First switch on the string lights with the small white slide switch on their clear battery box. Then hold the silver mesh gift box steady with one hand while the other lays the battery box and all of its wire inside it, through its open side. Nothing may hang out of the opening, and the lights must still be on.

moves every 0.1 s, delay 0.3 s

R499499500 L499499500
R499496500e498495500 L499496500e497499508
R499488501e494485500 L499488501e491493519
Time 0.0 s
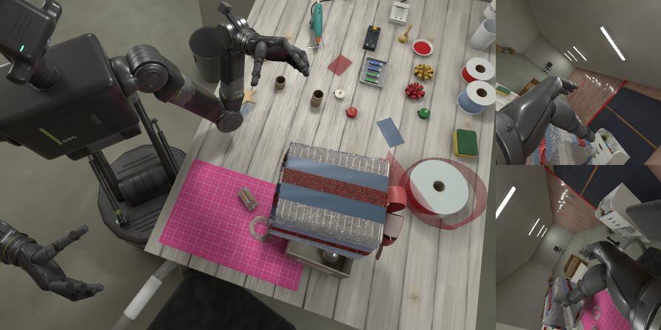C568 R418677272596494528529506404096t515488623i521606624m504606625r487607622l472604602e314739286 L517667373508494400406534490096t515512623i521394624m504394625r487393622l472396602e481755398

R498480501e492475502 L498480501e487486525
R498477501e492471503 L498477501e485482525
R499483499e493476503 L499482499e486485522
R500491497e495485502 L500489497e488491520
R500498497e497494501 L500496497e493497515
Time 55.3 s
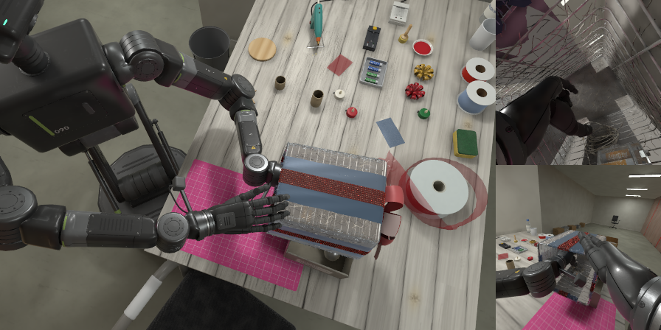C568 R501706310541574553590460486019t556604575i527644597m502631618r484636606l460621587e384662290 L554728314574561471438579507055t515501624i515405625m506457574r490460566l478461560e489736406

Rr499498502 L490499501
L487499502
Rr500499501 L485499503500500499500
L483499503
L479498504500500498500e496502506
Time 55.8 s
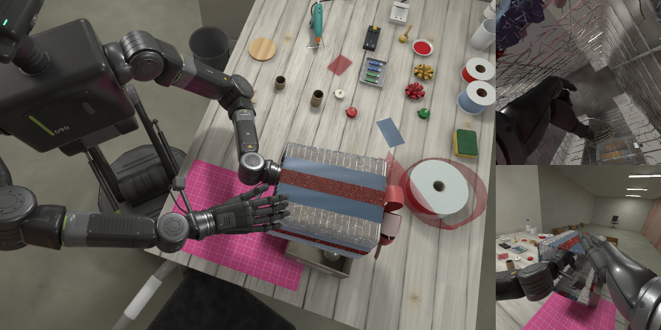C568 R501706310542574553590460486019t556604575i527644597m502630618r484636607l460621587e384662290 L551728315572563471436577507066t515509624i515398624m506457574r490460566l478461560e489737406

Rr499499500 L476497504500500498500
Rr499500499 L473497504500500497500
Rr499501499 L473498504
L482498503
L493498501500500499500
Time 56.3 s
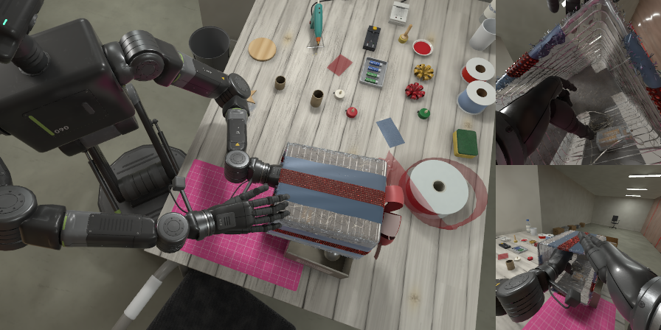C568 R501706310541574553590460486019t556604575i527644597m502631618r484636606l460621587e384662290 L541727317574560471438579507066t515509624i515398624m506457574r490460566l478461560e486739409

Rr500499501
hold
Rr501498501
Rr501498502
Rr501498502
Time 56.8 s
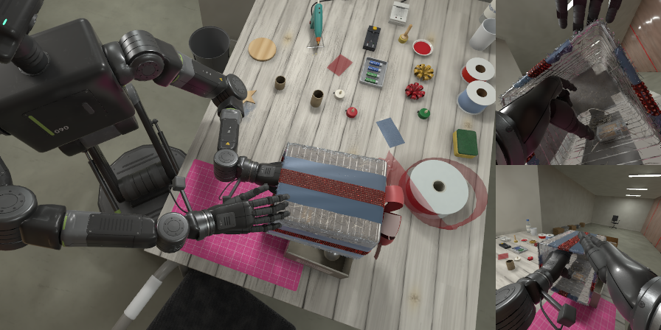C568 R501706310541574553590460486019t556604575i527644597m502631618r483637605l460621587e384662290 L535727318575559471440580507067t515509624i515398624m506457574r490460566l478461560e483741410

Rr501498502
hold
Rr499498502
hold
Rr497498501
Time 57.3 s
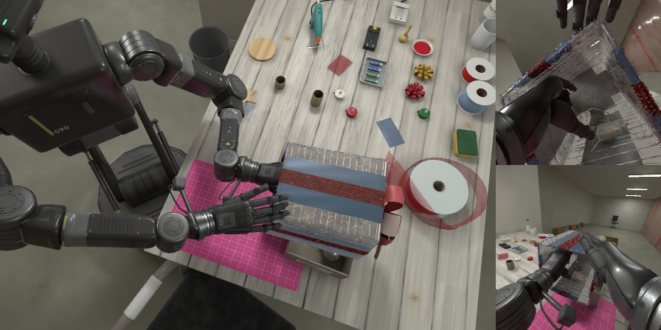C568 R501706310541574553590460486019t556604575i527644597m502631618r485636606l460621587e384662290 L535727318575559471440580507067t515509624i515398624m506457574r490460566l478461560e483741410

Rr497500500
Rr497500499
hold
Rr498500499
Rr499500500
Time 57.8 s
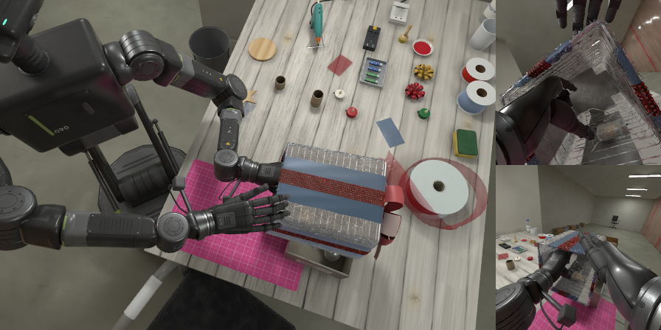C568 R501706310541574553590460486019t556604575i527644597m502631618r483636606l460621587e384662290 L535727318575559471440580507067t515509624i515398624m506457574r490460566l478461560e483741410

Rr501499501
Rr503498503
Rr504498503
Rr503497503
hold
